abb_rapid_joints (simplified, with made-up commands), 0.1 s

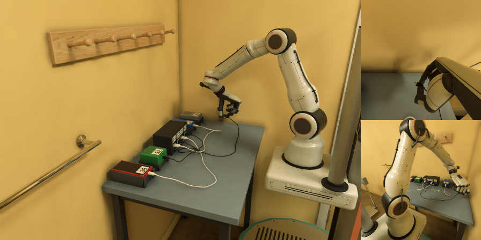R joints 18 20 106 -62 84 98, 490 -283 58, -1 1 -100, -55 -84 0, 0, tips 24 53 154, 27 79 156, 9 64 89, -14 60 79, -31 60 72. Torso joints 417. Base. Camera 70 1157 620, 42 -83 -36, -89 -45 -2
MoveAbsJ [18.4,19.8,105.6,-62.0,83.8,98.3], v10, fine, tool0;
g_MoveTo 0.0;
Set_thumb [24.3,52.5,153.9];
Set_index [27.5,79.2,155.5];
Set_middle [9.5,64.1,89.3];
Set_ring [-14.5,60.5,79.5];
Set_little [-31.3,59.7,72.2];
Set_torso [416.6];
Set_base [0.0,0.0,0.0];

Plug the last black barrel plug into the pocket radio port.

MoveAbsJ [17.5,19.3,106.5,-62.6,77.9,95.7], v150, fine, tool0;
Set_thumb [26.6,66.5,146.9];
Set_index [28.6,66.3,148.4];
Set_middle [9.5,63.6,89.6];
Set_ring [-14.8,60.9,79.4];
Set_little [-30.5,59.3,72.4];
Set_base [0.1,0.0,0.0];
